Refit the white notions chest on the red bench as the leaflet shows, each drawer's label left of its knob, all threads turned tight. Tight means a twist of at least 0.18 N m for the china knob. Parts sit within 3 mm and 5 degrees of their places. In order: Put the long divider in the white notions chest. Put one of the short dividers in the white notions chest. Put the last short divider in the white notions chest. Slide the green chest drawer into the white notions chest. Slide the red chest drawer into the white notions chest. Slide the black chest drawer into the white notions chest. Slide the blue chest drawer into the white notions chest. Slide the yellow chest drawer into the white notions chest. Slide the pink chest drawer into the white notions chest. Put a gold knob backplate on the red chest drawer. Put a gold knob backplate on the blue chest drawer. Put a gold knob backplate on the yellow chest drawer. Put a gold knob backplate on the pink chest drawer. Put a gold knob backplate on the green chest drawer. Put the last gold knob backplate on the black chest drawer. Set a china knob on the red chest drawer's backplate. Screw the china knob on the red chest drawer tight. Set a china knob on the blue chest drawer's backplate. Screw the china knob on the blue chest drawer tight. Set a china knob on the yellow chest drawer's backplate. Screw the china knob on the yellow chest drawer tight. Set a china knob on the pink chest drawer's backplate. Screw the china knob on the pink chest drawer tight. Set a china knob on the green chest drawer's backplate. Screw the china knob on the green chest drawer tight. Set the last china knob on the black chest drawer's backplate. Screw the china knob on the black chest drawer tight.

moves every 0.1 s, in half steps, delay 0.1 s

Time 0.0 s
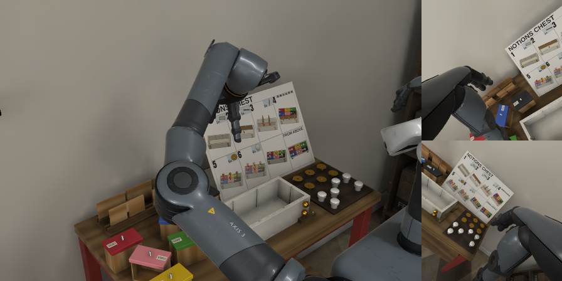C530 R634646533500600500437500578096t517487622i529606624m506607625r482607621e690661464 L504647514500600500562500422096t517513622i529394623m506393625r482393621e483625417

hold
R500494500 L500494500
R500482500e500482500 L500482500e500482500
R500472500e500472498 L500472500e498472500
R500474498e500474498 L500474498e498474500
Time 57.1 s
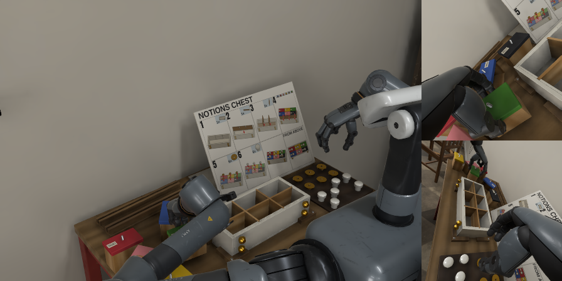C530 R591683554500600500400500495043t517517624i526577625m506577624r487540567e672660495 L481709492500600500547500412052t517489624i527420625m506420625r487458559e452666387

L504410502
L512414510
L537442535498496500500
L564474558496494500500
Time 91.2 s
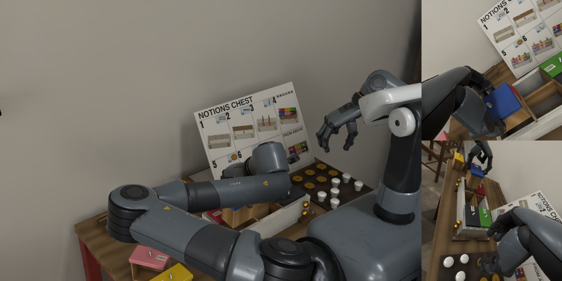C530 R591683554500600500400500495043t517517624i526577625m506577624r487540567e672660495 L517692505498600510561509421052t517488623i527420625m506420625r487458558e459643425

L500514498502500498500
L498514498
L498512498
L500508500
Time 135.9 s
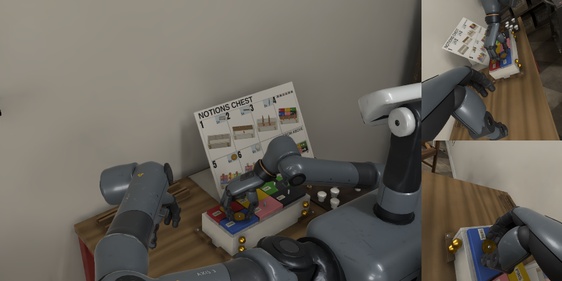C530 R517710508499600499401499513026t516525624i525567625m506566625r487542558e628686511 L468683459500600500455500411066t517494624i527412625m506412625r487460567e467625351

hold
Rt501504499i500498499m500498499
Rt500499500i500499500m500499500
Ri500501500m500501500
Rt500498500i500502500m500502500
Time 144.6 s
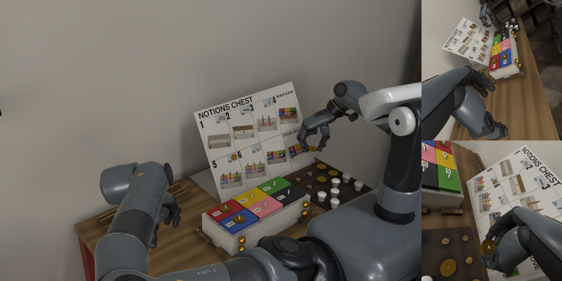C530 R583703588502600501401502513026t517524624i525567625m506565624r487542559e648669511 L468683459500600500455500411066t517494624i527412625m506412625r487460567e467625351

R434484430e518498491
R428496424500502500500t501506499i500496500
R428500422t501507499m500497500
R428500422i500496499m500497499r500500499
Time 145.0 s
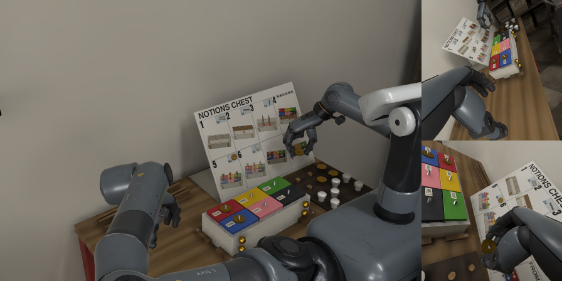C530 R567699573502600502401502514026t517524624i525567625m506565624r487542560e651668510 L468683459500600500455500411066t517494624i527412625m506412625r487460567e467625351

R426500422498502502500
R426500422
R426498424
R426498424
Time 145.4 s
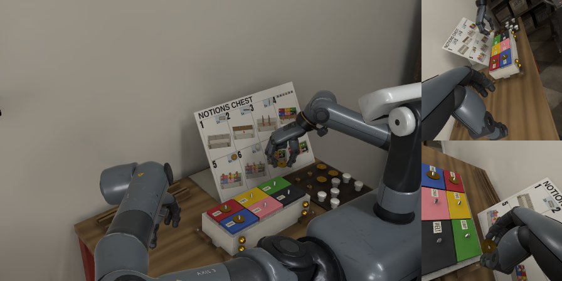C530 R551700557502600501401501515025t517524624i525567625m506565624r487542559e649671510 L468683459500600500455500411066t517494624i527412625m506412625r487460567e467625351

R426498422t500506499m500498500
R428504424500502500500m500499500
R430510428
R446522442t500505499m500498499r500500501
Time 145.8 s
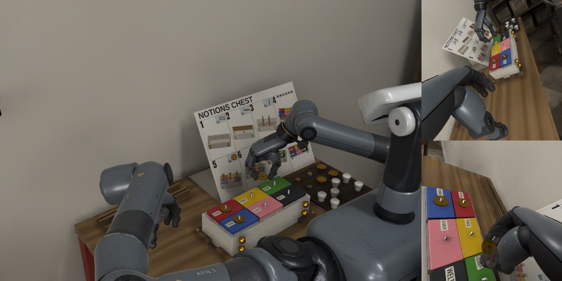C530 R534700540502600502401501516026t517524624i525567625m506565625r487542559e641675512 L468683459500600500455500411066t517494624i527412625m506412625r487460567e467625351

R471536469i500497499
R488536488
R498520498
hold
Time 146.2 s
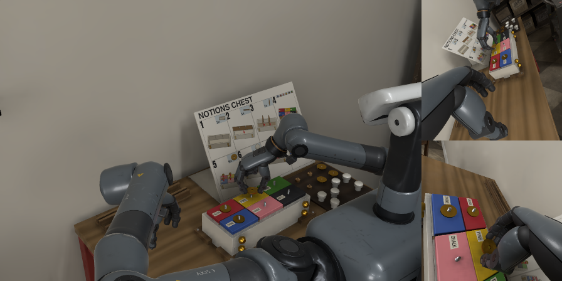C530 R528707534502600502401501516026t517524624i525567624m506565624r487542560e636679512 L468683459500600500455500411066t517494624i527412625m506412625r487460567e467625351

hold
hold
R500502502
R498504502502502498500
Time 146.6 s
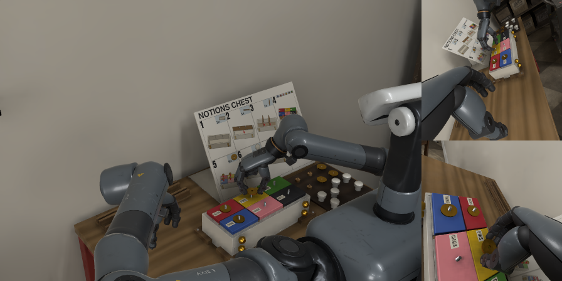C530 R528707534501600502401501516026t517524624i525567624m506565624r487542560e636679512 L468683459500600500455500411066t517494624i527412625m506412625r487460567e467625351

R498506500
R498506500
R500506500
R502506500
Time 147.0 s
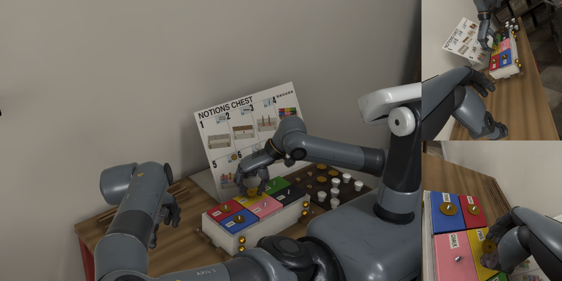C530 R527709534502600502401502517026t517524624i525567624m506565624r487542560e636680512 L468683459500600500455500411066t517494624i527412625m506412625r487460567e467625351

R502506500
R500506500
hold
R500502500
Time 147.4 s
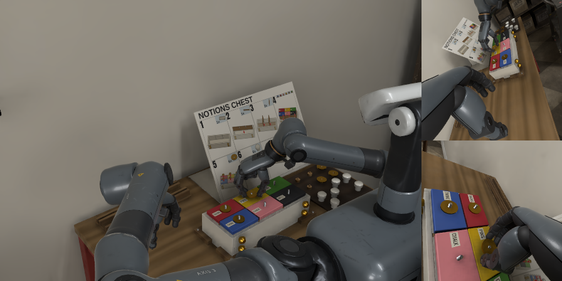C530 R528710534502600502401502516026t517524624i525567624m506565624r487542560e636680512 L468683459500600500455500411066t517494624i527412625m506412625r487460567e467625351

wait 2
Rt501504499i500498500m500499500
Rt500501500i500499500
Rt500499500i500501500m500501500
Rt500499500m500501500
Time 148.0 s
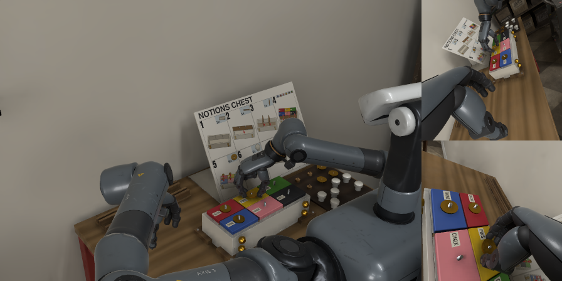C530 R528710534502600503401502516026t517523624i525567625m506566625r487542560e636680512 L468683459500600500455500411066t517494624i527412625m506412625r487460567e467625351

Rt500498500i500502500m500502500
Rt500498500i500503500m500503500
Rt500495500i501507500m500507500r500500501
Rt500495500i501510500m500509500r500499504
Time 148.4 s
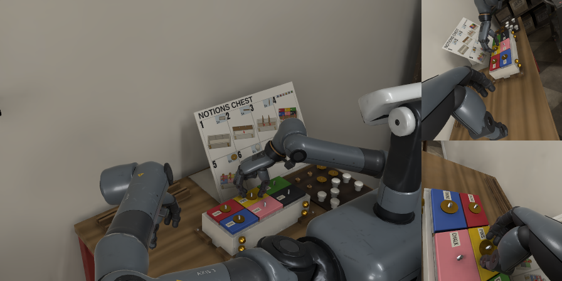C530 R528710534502600503401502516031t517521624i525569624m506568625r487542560e636680512 L468683459500600500455500411066t517494624i527412625m506412625r487460567e467625351

Ri501509500r500499505
Rt500499500i501507500r500499505
Ri500501500m500502500
Ri500498500r500500502
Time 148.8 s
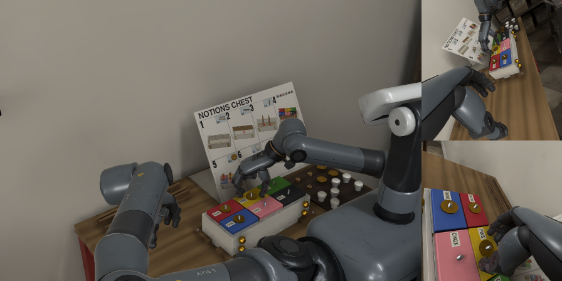C530 R528710534502600503401502516044t517517624i526579624m506576625r487541565e636680512 L468683459500600500455500411066t517494624i527412625m506412625r487460567e467625351

Ri500497500
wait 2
R500498500i500499500
R500492500
R500472500
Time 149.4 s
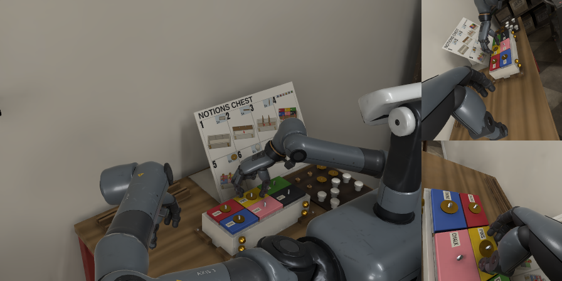C530 R528710534502600502401502516043t517517624i526577624m506577625r487541567e636680512 L468683459500600500455500411066t517494624i527412625m506412625r487460567e467625351

R506456506
R529454527500498500500
R554466552
R570482568
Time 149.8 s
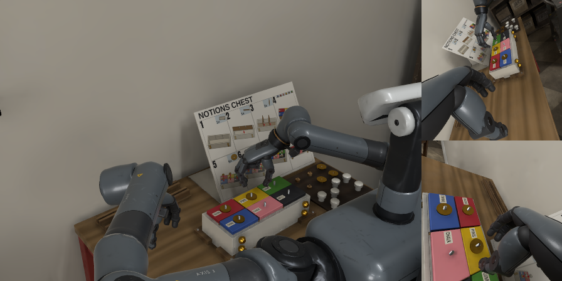C530 R532701538502600503401502516043t517517624i526577624m506577625r487541567e637677513 L468683459500600500455500411066t517494624i527412625m506412625r487460567e467625351

R576496574
R576500576
R576500576500498500500
R578500574
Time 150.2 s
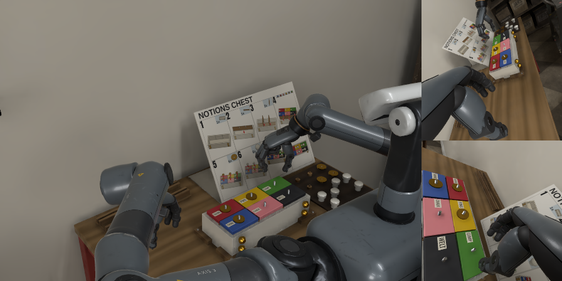C530 R549700554502600502401502516043t517517624i526577624m506577625r487541567e647673511 L468683459500600500455500411066t517494624i527412625m506412625r487460567e467625351

R578502574
R578502576
R576500576e510482500
R576502576500498500500e502484504
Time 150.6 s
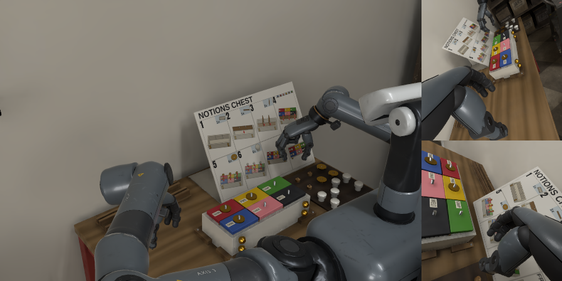C530 R567700571502600502401502515043t517517624i526577624m506577625r487541567e652670509 L468683459500600500455500411066t517494624i527412625m506412625r487460567e467625351

R576502576e494486508
R576500576e486490512
R576502576500500500500e478490515
R574510574
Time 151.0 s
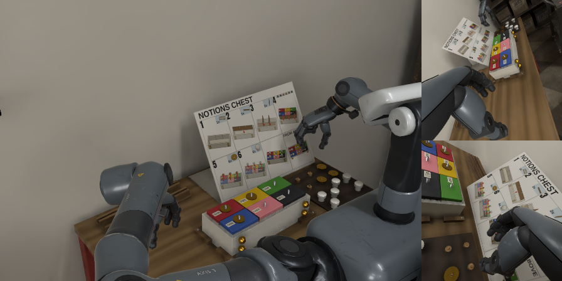C530 R584700587502600502401501514043t517517624i526577624m506577625r487541567e652667510 L468683459500600500455500411066t517494624i527412625m506412625r487460567e467625351

R568522570
R545554545
R519582521500500498500
R506582506
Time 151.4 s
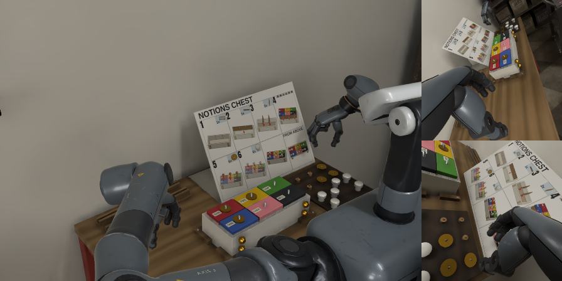C530 R597708599501600501401501514043t517517624i526577624m506577625r487541567e645666514 L468683459500600500455500411066t517494624i527412625m506412625r487460567e467625351

R500562500
R500534498
hold
hold
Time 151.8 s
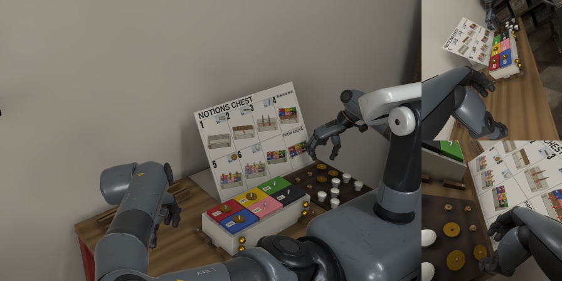C530 R597719599502600501401502513043t517517624i526577624m506577625r487541567e642671513 L468683459500600500455500411066t517494624i527412625m506412625r487460567e467625351

hold
R500520502
R500542502
R500546500
R500540500
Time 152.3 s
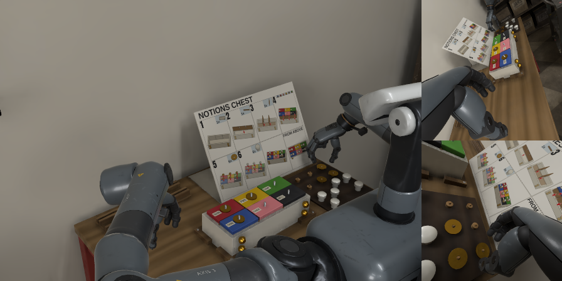C530 R597724599502600501401502514043t517517624i526577624m506577625r487541567e641673513 L468683459500600500455500411066t517494624i527412625m506412625r487460567e467625351

R502524500
hold
hold
hold
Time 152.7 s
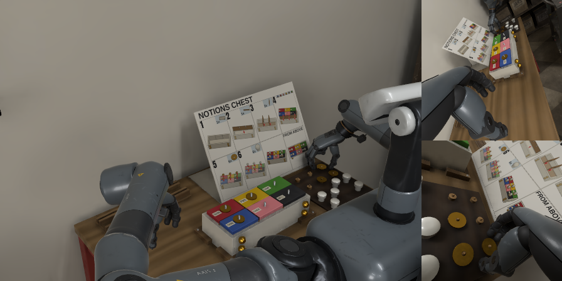C530 R597729599502600501401502513043t517517624i526577624m506577625r487541567e640674513 L468683459500600500455500411066t517494624i527412625m506412625r487460567e467625351

Rt500503500i500498500m500497500
Rt500505500i500496500m500495500
Rt500505500i500496500m500495500
Rt500505500i500496500m500495500
Rt500505500i500496500m500495500
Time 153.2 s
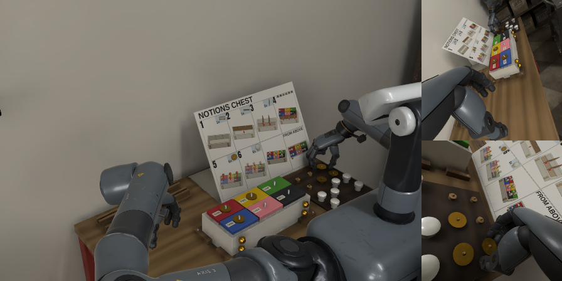C530 R598729599502600501401502513035t517521624i526573624m506572625r487541567e640674513 L468683459500600500455500411066t517494624i527412625m506412625r487460567e467625351

Rt500505500i500496500m500495500
Rt500505500i500496500m500495500
Rt500506500i500496500m500495500
Rt500502499i500501500m500499499
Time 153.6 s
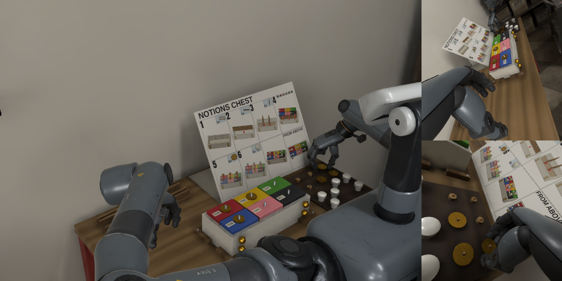C530 R598729599502600501401502513027t517524624i525569625m506567625r487541567e640674513 L468683459500600500455500411066t517494624i527412625m506412625r487460567e467625351

Rt501506499i500499500m500498499r500500499
Rt501508498i500498500r500500497
Ri500496499m500497499
Ri500495499m500496499r500500497
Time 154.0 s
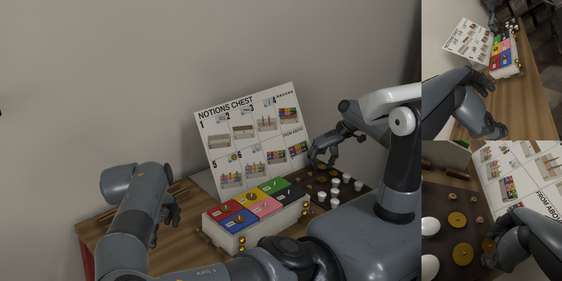C530 R598729599502600501401502513025t517526624i526569625m506567625r487541565e640674513 L468683459500600500455500411066t517494624i527412625m506412625r487460567e467625351

Rr500500497
Rr500500497
R500498500r500500497
R500482500
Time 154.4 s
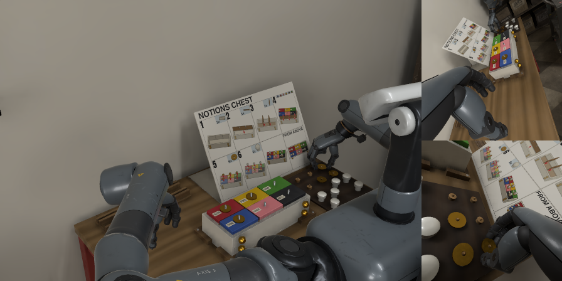C530 R597729599502600501401502513025t517526624i525568625m506566625r487541561e640674513 L468683459500600500455500411066t517494624i527412625m506412625r487460567e467625351

R500462500r500501498
R500438498
R500420498
R502414500e514464506
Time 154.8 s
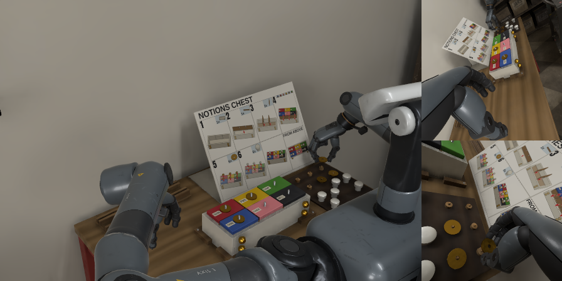C530 R597719599502600501401502514025t517526624i525568625m506566625r487541559e642672513 L468683459500600500455500411066t517494624i527412625m506412625r487460567e467625351

R498416498e514464502
R485426480
R467440457
R456466437
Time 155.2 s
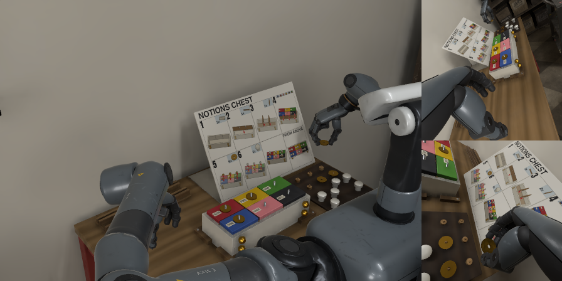C530 R595702596502600501401502514025t517526624i525568625m506566625r487542559e646666513 L468683459500600500455500411066t517494624i527412625m506412625r487460567e467625351

R444488422
R441500416
R439500418
R439498418e522498487
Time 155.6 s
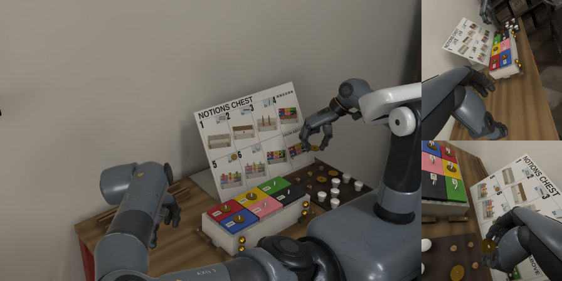C530 R582699580502600502401502514025t517526624i525568625m506566625r487542559e655667508 L468683459500600500455500411066t517494624i527412625m506412625r487460567e467625351

R439500416498500500500e516496491
R439500418
R439500418
R439498418
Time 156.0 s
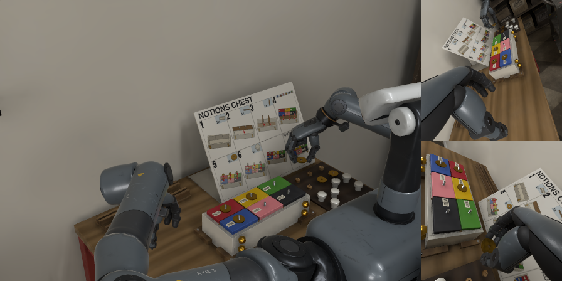C530 R568699562502600501401502514025t517526624i525568625m506565625r487542559e658667506 L468683459500600500455500411066t517494624i527412625m506412625r487460567e467625351

R438498420
R438498420
R439498418
R439500418
